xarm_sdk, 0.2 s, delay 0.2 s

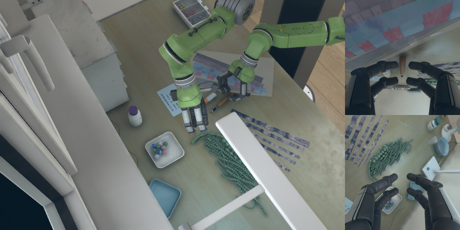R 520 -260 205, 40 36 -84, 89 7 45, 19, tips 18 -17 146, 18 17 147, -18 17 147, -18 -17 147. L 282 -201 22, 48 -30 -82, 53 85 0, 18, tips 18 19 130, 18 -16 129, -18 -16 129, -18 16 129. Camera 1046 -162 1259, -45 -16 -88, -25 97 -4
right.set_servo_cartesian([519.7, -260.3, 204.6, 151.7, -16.7, 103.5])
right.set_gripper_position(125)
right.move_thumb(18.4, -17.3, 146.4)
right.move_index(18.4, 17.2, 146.7)
right.move_middle(-18.4, 17.2, 146.7)
right.move_ring(-18.4, -17.2, 146.7)
left.set_servo_cartesian([281.6, -201.0, 21.7, 179.9, 34.8, 147.9])
left.set_gripper_position(124)
left.move_thumb(18.4, 18.5, 129.6)
left.move_index(18.4, -15.9, 129.3)
left.move_middle(-18.4, -15.9, 129.3)
left.move_ring(-18.4, 15.8, 129.3)

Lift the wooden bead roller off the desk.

right.set_servo_cartesian([519.7, -260.2, 204.5, 151.7, -16.7, 103.5])
right.set_gripper_position(127)
right.move_thumb(18.4, -17.1, 146.2)
right.move_index(18.4, 17.2, 146.9)
right.move_middle(-18.4, 17.2, 146.9)
right.move_ring(-18.4, -17.1, 146.9)
left.set_servo_cartesian([289.4, -206.4, 9.8, 180.1, 34.9, 148.0])
left.set_gripper_position(46)
left.move_thumb(18.4, 12.3, 130.4)
left.move_index(18.4, -9.7, 130.4)
left.move_middle(-18.4, -9.7, 130.5)
left.move_ring(-18.4, 9.7, 130.5)
